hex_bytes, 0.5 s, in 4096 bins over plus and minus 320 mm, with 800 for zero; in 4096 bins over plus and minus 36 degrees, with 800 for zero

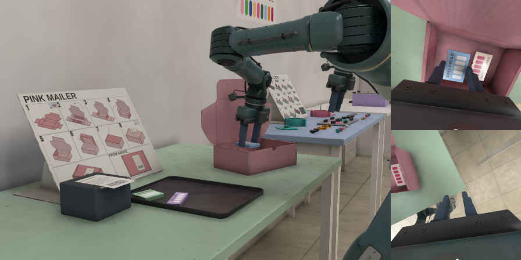R 495 144 1577, -15 98 15, 71 1 70, 30. L 170 238 1423, -14 98 15, 76 0 65, 48. Base. Camera 326, 0 14 99, 100 1 0

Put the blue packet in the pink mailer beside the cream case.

800800800800800800B9E7AD80397B7EB80D7FF6C8800800800
